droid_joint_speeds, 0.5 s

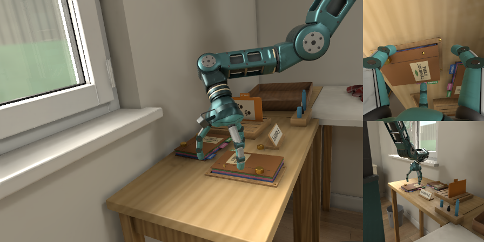R joints -4 28 62 38 -103 74, 501 94 53, 0 0 -100, 41 -91 0, 128, tips 0 -72 153, 63 36 153, -63 37 153. Torso joints 772. Base. Camera 509 811 374, 14 -95 -28, -99 -11 -12

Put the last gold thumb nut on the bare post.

[0.13, -0.28, 0.48, 0.07, 0.14, 0.49, 0.35, 0.000, 0.020, 0.000, -0.032, -0.018, 0.000, 0.030, -0.017, 0.000, 0.000, 0.000, 0.000, 0.000]
